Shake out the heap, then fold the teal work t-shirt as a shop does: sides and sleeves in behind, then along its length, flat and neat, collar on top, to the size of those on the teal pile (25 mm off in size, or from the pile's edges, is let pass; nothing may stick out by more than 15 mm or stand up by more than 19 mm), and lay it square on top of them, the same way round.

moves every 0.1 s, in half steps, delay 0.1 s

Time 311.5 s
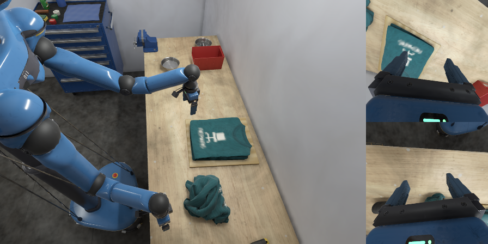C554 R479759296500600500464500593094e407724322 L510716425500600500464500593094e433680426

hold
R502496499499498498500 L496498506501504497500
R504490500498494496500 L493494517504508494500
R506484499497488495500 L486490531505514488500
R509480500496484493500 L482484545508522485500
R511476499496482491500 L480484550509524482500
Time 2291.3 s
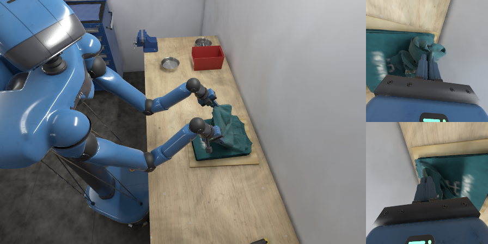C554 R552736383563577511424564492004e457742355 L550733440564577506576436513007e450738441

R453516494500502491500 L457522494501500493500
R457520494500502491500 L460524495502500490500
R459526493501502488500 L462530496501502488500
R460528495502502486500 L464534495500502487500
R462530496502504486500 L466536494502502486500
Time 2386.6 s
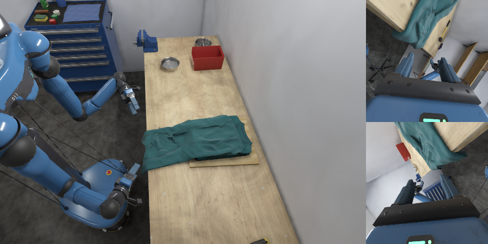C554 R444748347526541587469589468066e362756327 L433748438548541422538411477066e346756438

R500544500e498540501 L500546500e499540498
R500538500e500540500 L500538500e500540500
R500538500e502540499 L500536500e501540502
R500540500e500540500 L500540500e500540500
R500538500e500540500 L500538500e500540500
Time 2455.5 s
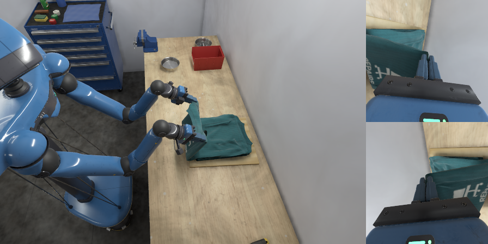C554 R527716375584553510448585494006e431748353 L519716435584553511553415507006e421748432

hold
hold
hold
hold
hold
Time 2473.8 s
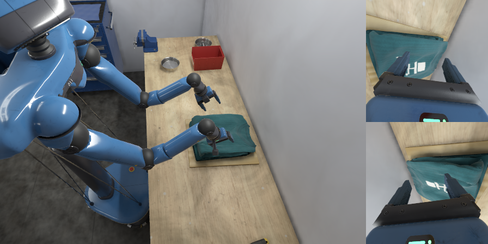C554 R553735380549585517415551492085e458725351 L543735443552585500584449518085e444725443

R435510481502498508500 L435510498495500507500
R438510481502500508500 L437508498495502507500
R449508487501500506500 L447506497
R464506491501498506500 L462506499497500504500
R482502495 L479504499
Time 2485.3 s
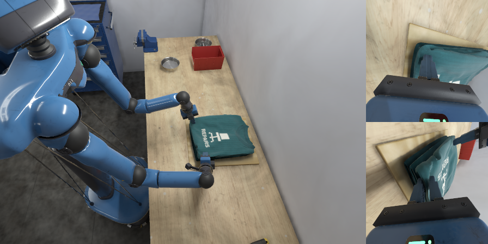C554 R534762377511557581491419558024e448732334 L520765435531595500594469516000e426735441

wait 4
R499498498
R498494492
R497492486
R498490481
R498490481
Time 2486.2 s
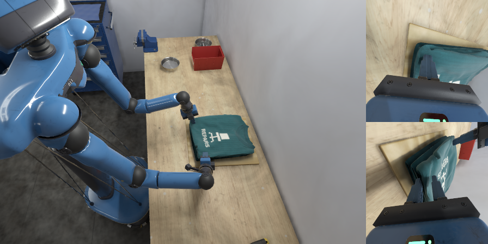C554 R534761375511557581491419558027e448732333 L520765435531595500594469516000e426735441

R498490481
R498490481
R498490481
R498490483
R499494489
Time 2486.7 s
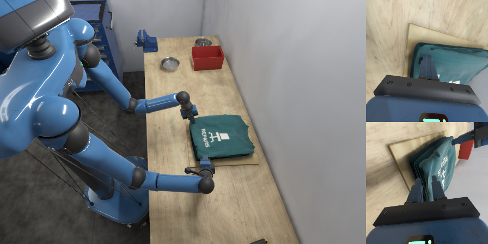C554 R533759369511557581491419558027e448732332 L520765435531595500594469516000e426735441

hold
hold
L498500501
R500498500 L498498501500498500511
R499492494 L500484500
R497484486502500499504 L500464500500500500533
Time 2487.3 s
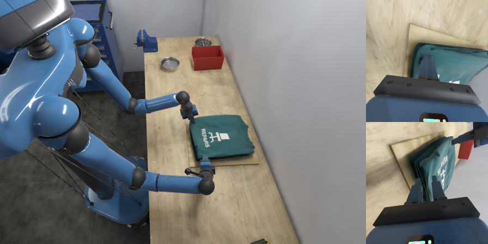C554 R533758368511557581491419558027e448732331 L520765435531595501594469517000e426735441

R499470485 L500444500
R498456487500500500520 L501432502500500500540
R498440492 L504434509500500500540
R499434498496498497510 L507444514500500500529
R500454500491490491500 L506464513
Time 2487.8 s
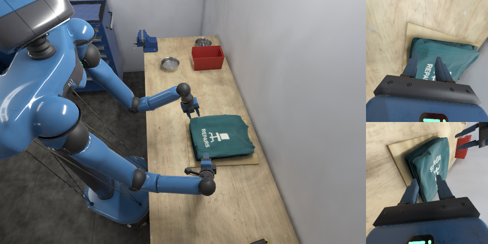C554 R533746365511557581490419558049e449731330 L520749436532595500593469517051e431733441

R500482500486482485503 L504480509499500498500
R497494499484478481500 L504490507498500496500
R497492499484478481500 L504490507498500496504
R498492501484480481500 L503490505
R498494501481480480505 L503490505499500498500
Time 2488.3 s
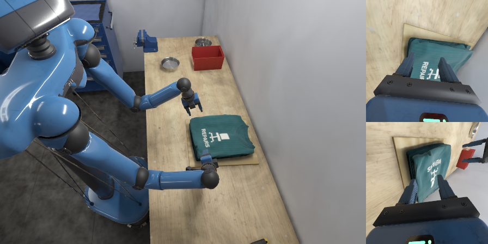C554 R532741365508566574468431565052e453729331 L521744439534594499593467517062e434732442

R500496500481480480500 L503492505498500496500
R500496500484478481500 L503492505498500496504
R501496502484478481500 L502492504
R499496503482480482505 L502492504499498498500
R499496503482480482500 L502492504498498496500
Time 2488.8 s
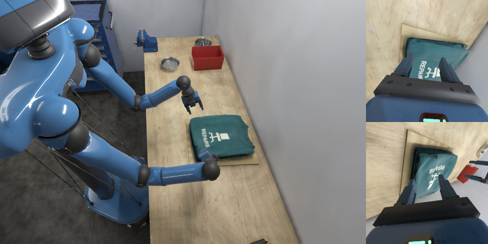C554 R532740365507576564443450566062e455728333 L522742440536593498592465518066e435731442

R499496503484480481500 L500494504498500496503
R499496503484480481500 L500494504
R500496504481478480504 L502494504501500497500
R502496504481478480500 L502494504500500496500
R503498505484480481503 L501496502498500496504
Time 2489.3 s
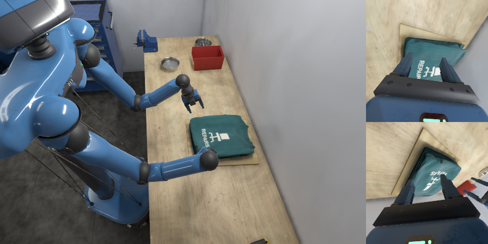C554 R533739366510585552423473559066e456727336 L523740441538592498591463518069e434731443

R501498506484480481500 L501496502
R501498506482480482500 L501496502499500498500
R501498506482480482500 L502494504498500496500
R501498506484480481505 L502496504498500496503
R502498508484480481500 L501498502498500496500
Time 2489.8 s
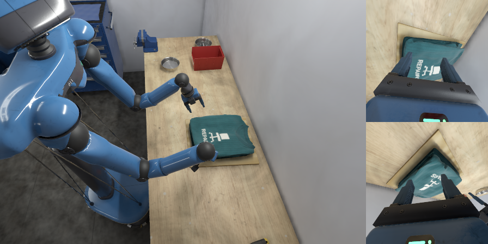C554 R533739368518590540410499543074e455728340 L523739442541591496590460519076e434732444

R502498508483480479500 L500498500
R502498508483478479500 L501496502499498498500
R502498508482480482504 L501496502498498496504
R503498510482480482500
R501498511484480481503 L501498502501500497500
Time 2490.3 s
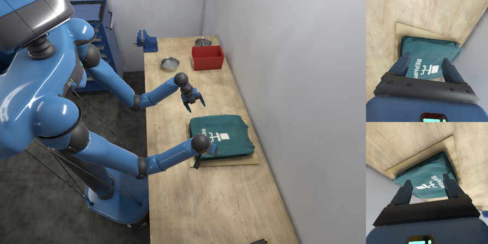C554 R534738370527591530405520525078e453729343 L524739442543590496589458520080e433732444

R502498513484480481500 L501498502500500496500
R503498512481480480500 L500498500498500496504
R502498513481478480500
R502498513484480481503 L500498500499500498500
R503498510489484486500
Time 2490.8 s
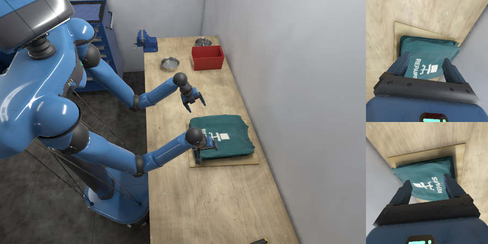C554 R534738373539590522408539501084e448731346 L524738442546589495588456521084e432733444

R501498506490488489500 L500500500499500498500
R499500503
hold
R500500500
hold
R503498501 L502498499
R513496505499500498500 L513496500501500497500
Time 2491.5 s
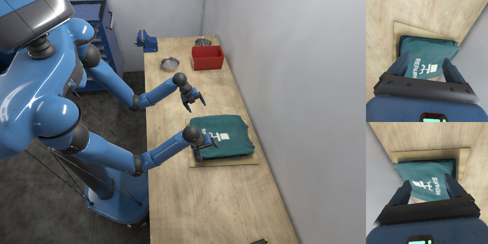C554 R535738374543588519411545492084e446732347 L524738442547588495587455521084e431733444

R529496508498500496500 L530494501503500496500
R546494513497500495500 L547492501503500496500
R560490518499500494500 L561490502505500496500
R562490519499502494500 L566490503505500493500
R562490519496502493500 L566488503505500493500
